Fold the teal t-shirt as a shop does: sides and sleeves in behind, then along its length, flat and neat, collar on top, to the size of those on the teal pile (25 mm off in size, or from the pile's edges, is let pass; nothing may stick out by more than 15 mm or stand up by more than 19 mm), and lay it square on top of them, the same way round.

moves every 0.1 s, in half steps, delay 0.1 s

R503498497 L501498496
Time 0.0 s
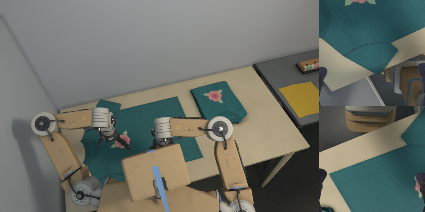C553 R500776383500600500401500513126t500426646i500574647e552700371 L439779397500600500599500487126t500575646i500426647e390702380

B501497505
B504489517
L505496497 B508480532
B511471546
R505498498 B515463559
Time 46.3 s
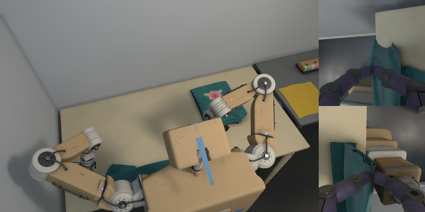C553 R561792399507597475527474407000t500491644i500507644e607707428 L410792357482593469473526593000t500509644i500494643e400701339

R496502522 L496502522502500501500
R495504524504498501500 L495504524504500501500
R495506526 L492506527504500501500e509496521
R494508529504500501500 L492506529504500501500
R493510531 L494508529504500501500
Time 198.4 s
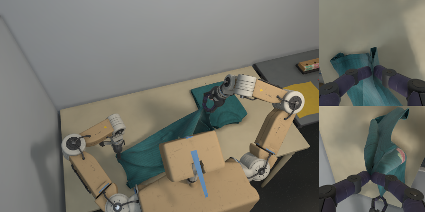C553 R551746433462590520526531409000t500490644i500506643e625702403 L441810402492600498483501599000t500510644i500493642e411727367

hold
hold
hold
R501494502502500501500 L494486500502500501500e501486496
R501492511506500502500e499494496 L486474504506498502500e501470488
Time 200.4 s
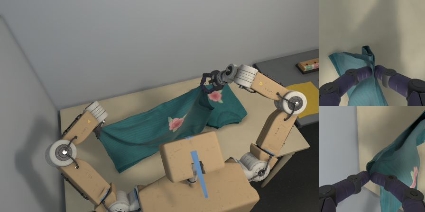C553 R550735459457578545523558422000t500490644i500505643e624697400 L417767418483594530477467592000t500510644i500493642e412699346

R498474535515500504500 L471426527525498507500
R498474535515502504500 L474426526525498507500e506484479
R497472532515502504500 L474428526525498507500e504486480
R497472532513500504500 L473428528527498508500e501490484
R498472530513500504500 L476432526525500507500
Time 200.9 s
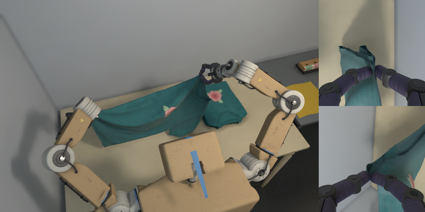C553 R549728469454570555520569430000t500490644i500505643e622698401 L409747427477584549478446581000t500510644i500494642e413695340

R498474530513500504500 L476434526525500507500
R498476529513500506500 L478438525523498507500
R499474527513500504500i500469479 L481438524523498507500
R499474525512500503500 L483442522521498506500
R498478520510500503500 L484448520519500506500
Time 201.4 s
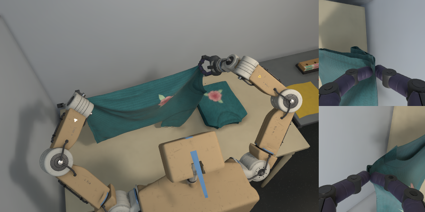C553 R548721478452561562518577439000t500490644i500505643e621698402 L403730435472570566481429568000t500510644i500494642e413694337

R498478520510500503500 L486450519517500505500
R497478518510500503500 L487454517518498503500
R500482515510500503500 L491460516516500502500
R499484512508500502500 L492464514513500504500
R499486510506502502500t500525486 L495470511512500503500
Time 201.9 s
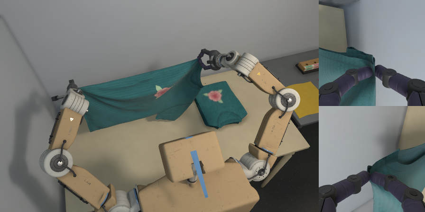C553 R547717484450555567517582445000t500490644i500505643e619698403 L399718441469559575484419557000t500510644i500494642e413693337

R501492504i500469479 L497482503
R502496499502500501500 L498492499
hold
hold
hold
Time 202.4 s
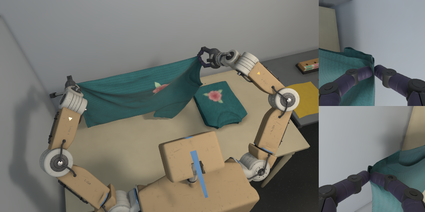C553 R547716485450554568516583446000t500490644i500505643e619698403 L398716442469556577485417554000t500510644i500494642e413693337

hold
hold
L502496494
hold
hold
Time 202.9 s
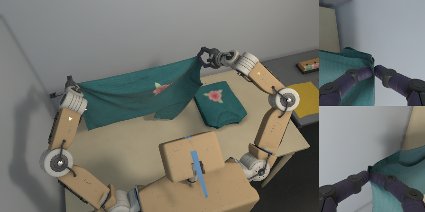C553 R547716485450554568516583446000t500490644i500505643e619698403 L398715442469556577484417554000t500510644i500494642e413693337

hold
R501496498
hold
hold
hold
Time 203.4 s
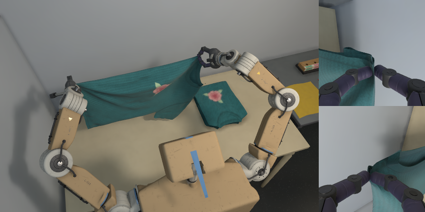C553 R546715486450554568516583446000t500490644i500505643e619698403 L398715442469556577484417554000t500510644i500494642e413693337

hold
hold
hold
hold
hold
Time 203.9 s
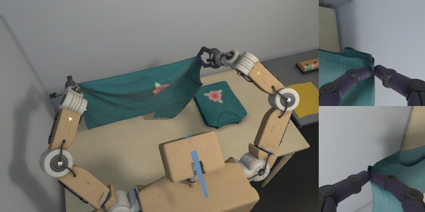C553 R547715486450554568516583446000t500490644i500505643e619698403 L398715442469556577484417554000t500510644i500494642e413693337

hold
hold
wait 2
R500498500502500501500 L499498502
R498498506504500501500 L498498506502500501500
R497498512504500501500 L497498512506500502500e493514517
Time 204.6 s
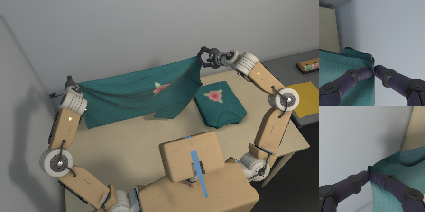C553 R546715486450553568516583447000t500490644i500505643e619699404 L398716442469556577485417554000t500510644i500494642e413694337

R497498518506500502500 L495498517508500502500e492518521
R495498524508500502500 L491498523508500502500
R492498527509500505500t500525485 L492498527510500503500
R493498531512500503500 L489498532512498503500
R491498537513500504500 L488500536513500504500
